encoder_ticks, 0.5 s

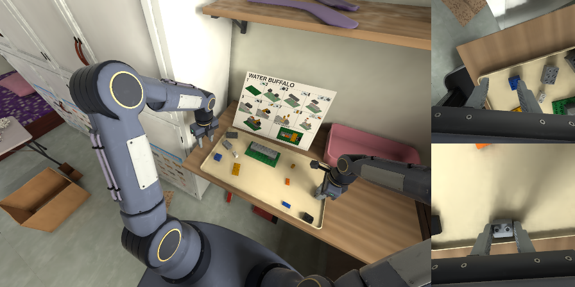R joints 20 36 14 104 -41 45 -58, 457 -278 852, 0 0 -100, 98 -17 0, 35. L joints -4 26 -6 99 -22 56 71, 465 243 951, 0 0 -100, 86 -52 0, 47. Torso joints 511. Base. Camera 44 28 1519, 59 23 -78, 37 -93 0
2274,2458,2204,3228,1580,2565,1385,35,1999,2349,1985,3179,1803,2686,2852,47,511,0,0,2048

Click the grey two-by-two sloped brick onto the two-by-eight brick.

2273,2451,2209,3227,1587,2573,1381,29,2000,2349,1985,3179,1803,2685,2852,47,511,0,0,2048
